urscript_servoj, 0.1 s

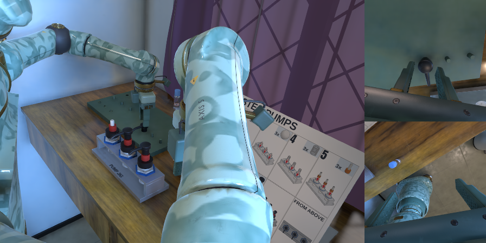R joints 126 53 -82 116 -117 134 -163, 441 -233 283, 0 0 -100, 0 -100 0, 110. L joints 106 60 -101 94 118 -95 59, 545 365 63, 0 0 -100, -6 -100 0, 40. Torso joints 198. Base. Camera 259 -546 614, 37 78 -50, 92 -39 8
servoj([2.1921, 0.9299, -1.4356, 2.0241, -2.0489, 2.3422, -2.8468]) # right
rq_move(0) # right
servoj([1.8534, 1.0543, -1.7671, 1.6447, 2.0681, -1.6613, 1.0356]) # left
rq_move(162) # left
set_torso([0.198])
set_base([0.000, 0.000, 0.0000])

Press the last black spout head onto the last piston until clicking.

servoj([1.8151, 1.0466, -1.7668, 1.6316, 2.0319, -1.6197, 1.0171]) # left
set_base([0.000, 0.000, 0.0002])
